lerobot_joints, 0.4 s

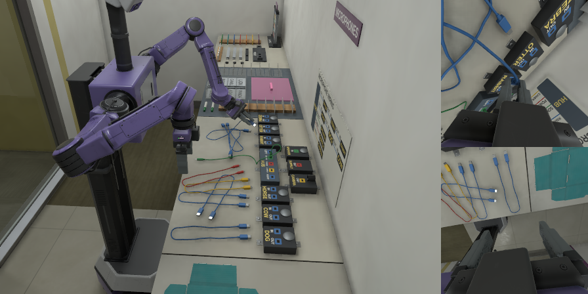R joints 78 98 130 120 -14 -148 86, 346 -429 330, 0 0 -100, 0 -100 0, 94. L joints 129 35 18 120 10 46 51, 560 249 104, 73 2 -69, 60 46 65, 15. Torso joints 766. Base. Camera 508 -1311 951, -5 84 -54, 100 6 0
{"right_j1.pos": 77.8, "right_j2.pos": 97.8, "right_j3.pos": 129.5, "right_j4.pos": 119.9, "right_j5.pos": -14.3, "right_j6.pos": -147.6, "right_j7.pos": 85.7, "right_grip.pos": 100, "left_j1.pos": 129.1, "left_j2.pos": 34.6, "left_j3.pos": 17.9, "left_j4.pos": 120.4, "left_j5.pos": 10.5, "left_j6.pos": 46.2, "left_j7.pos": 51.4, "left_grip.pos": 16, "t1.pos": 765.5, "forward.pos": 0.0, "left.pos": 0.0, "turn_left.pos": 0.0}

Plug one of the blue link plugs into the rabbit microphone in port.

{"right_j1.pos": 77.8, "right_j2.pos": 97.8, "right_j3.pos": 129.5, "right_j4.pos": 119.9, "right_j5.pos": -14.3, "right_j6.pos": -147.6, "right_j7.pos": 85.7, "right_grip.pos": 100, "left_j1.pos": 132.9, "left_j2.pos": 17.5, "left_j3.pos": 11.0, "left_j4.pos": 116.9, "left_j5.pos": 13.4, "left_j6.pos": 35.2, "left_j7.pos": 33.9, "left_grip.pos": 0, "t1.pos": 765.5, "forward.pos": 0.0, "left.pos": 0.0, "turn_left.pos": 0.0}
